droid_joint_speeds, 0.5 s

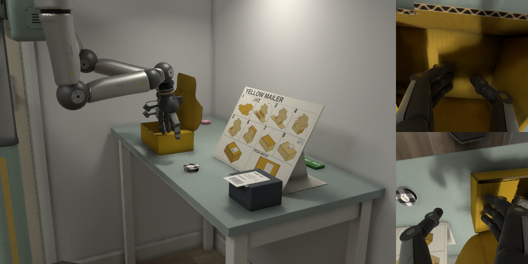R joints 0 0 -6 101 -21 -93 -57, 483 -163 100, 15 0 -99, 10 100 2, 80, tips 0 -47 145, 23 51 146, 0 50 146, -23 46 147. L joints 29 -3 -28 53 -48 -75 -22, 535 22 20, 0 -1 -100, 9 100 -1, 31, tips 0 25 144, 23 -24 146, 0 -24 146, -23 -25 147. Torso joints 924. Base. Camera -198 -1560 526, 48 84 -27, 87 -49 0

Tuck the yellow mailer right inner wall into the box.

[0.06, 0.00, -0.17, -0.05, 0.05, -0.03, 0.12, 0.45, 0.000, 0.005, 0.000, 0.000, -0.031, 0.003, 0.000, -0.016, 0.000, 0.000, -0.006, 0.000, -0.01, 0.00, 0.00, 0.01, 0.00, 0.00, 0.00, 0.71, 0.000, 0.004, 0.000, 0.000, -0.003, 0.000, 0.000, -0.002, 0.000, 0.000, 0.000, 0.000, 0.000, 0.000, 0.000, 0.000]
